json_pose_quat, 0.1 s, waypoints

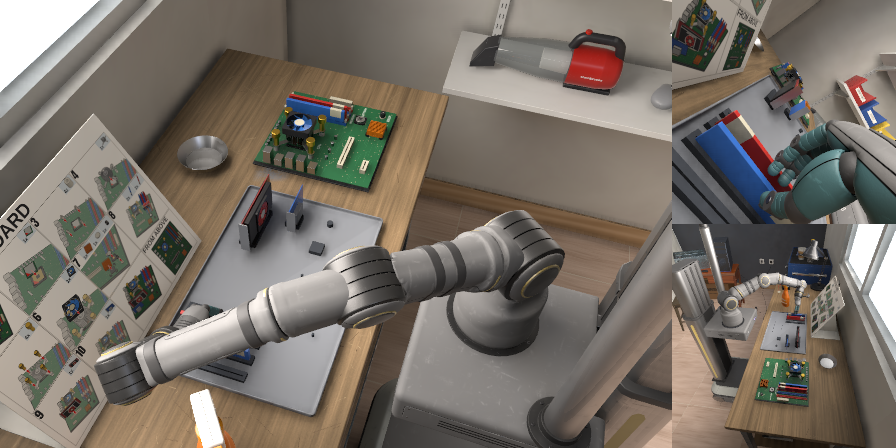R 474 187 50, -18 -27 -94, 1 -96 28, 14, tips 12 26 104, 20 53 105, 5 53 105. Base. Camera 153 622 926, 18 -63 -76, -95 -31 3
{"arm": {"position": [0.474, 0.187, 0.050], "rotation": [0.139, 0.986, -0.008, -0.092], "gripper": 0.014, "thumb": [0.012, 0.026, 0.104], "index": [0.020, 0.053, 0.105], "middle": [0.005, 0.053, 0.105]}, "base": [0.000, 0.000, 0.000]}

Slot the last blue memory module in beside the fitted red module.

{"arm": {"position": [0.474, 0.187, 0.040], "rotation": [0.139, 0.986, -0.008, -0.091], "thumb": [0.012, 0.025, 0.104], "index": [0.021, 0.053, 0.105], "middle": [0.005, 0.054, 0.105]}, "base": [0.000, 0.001, 0.000]}
